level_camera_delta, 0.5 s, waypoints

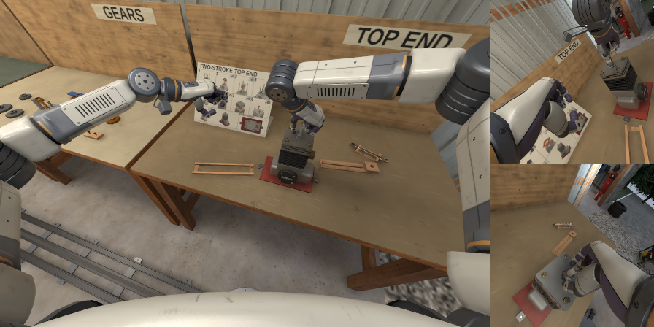R 190 386 463, 0 99 17, 100 0 5, 20, tips 15 21 124, 15 69 125, 7 44 67, -10 41 59, -22 40 54. L -85 341 512, 45 87 22, -78 50 -39, 10, tips 18 -29 106, 18 -65 108, 6 -44 74, -10 -40 66, -21 -39 59. Base. Head 0 50. Camera 632, 0 77 64, 100 0 0

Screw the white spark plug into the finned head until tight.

R500499500500421501501t501501500i500500500m500500508r500499506l500500504 L501500500500500500501t500500500m499500500r500500500l500499499 E500500
